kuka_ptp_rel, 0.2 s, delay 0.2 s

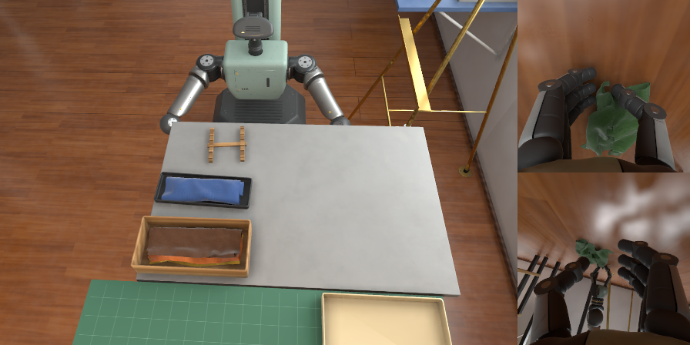R joints 81 30 -123 87 -11 3 -40, 588 -19 93, 24 62 -75, -95 0 -31, 40, tips 0 -30 145, 23 28 146, 0 28 147, -23 28 147. L joints 77 33 -119 55 -47 8 -62, 637 348 22, 12 -3 -99, 99 -1 12, 21, tips 0 21 145, 23 -19 147, 0 -19 146, -23 -19 146. Torso joints 55. Base. Camera 1513 134 1870, -54 -6 -84, -5 100 -4

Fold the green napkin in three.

R: GRIP(40.9)
L: PTP_REL {A1 -0.02, A2 0.13, A3 0.02, A4 0.23, A5 0.05, A6 -0.13, A7 0.04}
L: GRIP(8.8)
L: SET_thumb({thumb_x 0.0, thumb_y -1.9, thumb_z 0.0})
L: SET_index({index_x 0.0, index_y 2.6, index_z 0.0})
L: SET_middle({middle_x 0.0, middle_y 2.6, middle_z 0.0})
L: SET_ring({ring_x 0.0, ring_y 2.6, ring_z 0.0})
